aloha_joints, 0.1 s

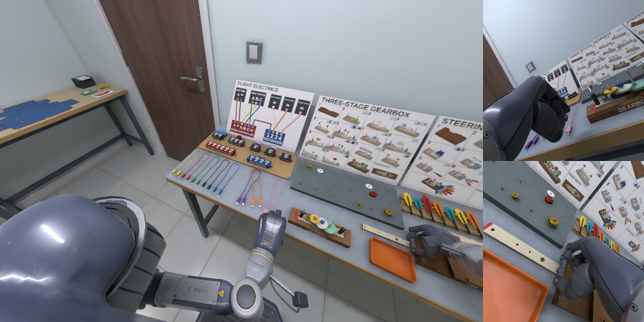R joints 74 94 -120 92 67 -24 39, 510 -395 4, 4 2 -100, 100 -3 4, 0, tips 24 40 106, 22 50 107, 7 45 63, -10 43 56, -22 42 51. L joints -74 -18 3 117 -83 -72 86, 374 19 69, 76 -7 -65, -65 -10 -75, 0, tips 21 -44 80, 18 -48 125, 6 -43 74, -10 -40 66, -22 -38 60. Torso joints 509. Base. Camera 106 37 573, 64 30 -70, 43 -90 0
[-1.296, -0.309, 0.051, 2.036, -1.441, -1.263, 1.509, 0.00, 0.021, -0.044, 0.080, 0.018, -0.048, 0.125, 0.006, -0.043, 0.074, -0.010, -0.040, 0.066, -0.022, -0.038, 0.060, 1.296, 1.634, -2.099, 1.608, 1.166, -0.414, 0.674, 0.00, 0.024, 0.040, 0.106, 0.022, 0.050, 0.107, 0.007, 0.045, 0.063, -0.010, 0.043, 0.056, -0.022, 0.042, 0.051, 0.509, 0.000, 0.000, 0.000]

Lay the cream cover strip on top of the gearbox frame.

[-1.296, -0.310, 0.050, 2.036, -1.442, -1.264, 1.509, 0.00, 0.021, -0.044, 0.081, 0.017, -0.049, 0.125, 0.006, -0.043, 0.075, -0.010, -0.041, 0.066, -0.022, -0.039, 0.061, 1.298, 1.653, -2.087, 1.627, 1.186, -0.423, 0.666, 0.00, 0.018, 0.047, 0.102, 0.020, 0.044, 0.103, 0.007, 0.045, 0.063, -0.010, 0.043, 0.057, -0.022, 0.042, 0.052, 0.509, 0.000, 0.000, 0.000]
